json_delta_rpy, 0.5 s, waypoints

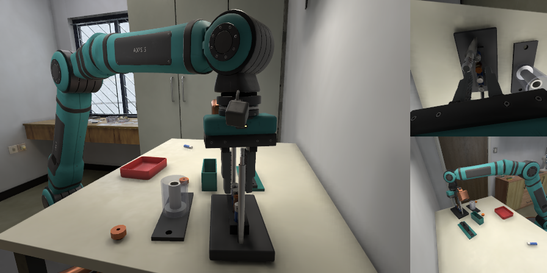R 887 -231 929, 0 0 -100, -91 -42 0, 25. Camera 961 -565 1090, -36 91 -22, 93 36 -2

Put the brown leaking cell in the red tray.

{"arm": {"position": {"x": 0.5, "y": 0.3, "z": -21.2}}}
